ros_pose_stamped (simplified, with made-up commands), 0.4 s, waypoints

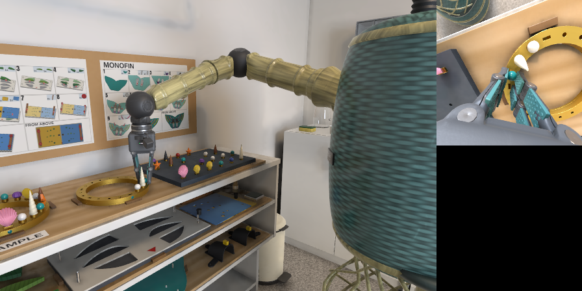R 739 -140 869, 0 1 -100, 92 39 1, 16. Base. Camera 332 661 1162, 19 -96 -21, -98 -20 0
pose: {position: {x: 0.7386, y: -0.1397, z: 0.8688}, orientation: {x: -0.550, y: -0.835, z: -0.004, w: 0.000}}
gripper: {position: 0.0160}
base: {forward: 0.0000, left: 0.0000, turn_left: 0.000}

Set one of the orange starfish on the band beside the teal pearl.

pose: {position: {x: 0.7390, y: -0.1396, z: 0.8670}, orientation: {x: -0.551, y: -0.835, z: -0.002, w: 0.002}}
gripper: {position: 0.0338}
